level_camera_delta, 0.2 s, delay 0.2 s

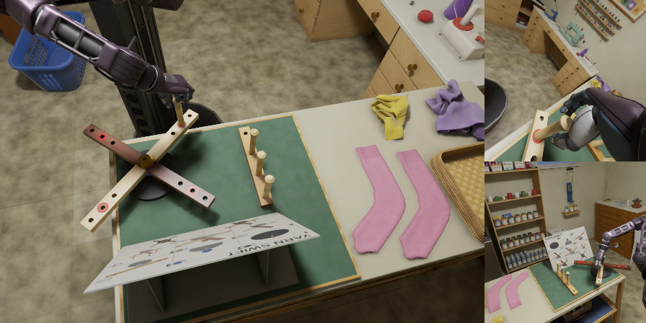R -151 653 574, 1 100 0, 84 -1 55, 36, tips 12 15 105, 20 63 105, 5 64 105, -9 34 51, -18 34 46. Base. Camera 1678, 4 86 51, 100 -4 0

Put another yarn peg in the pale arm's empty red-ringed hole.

R529466491500505501501t500499500i500500500m500500500r500500505l500499503 B500500500
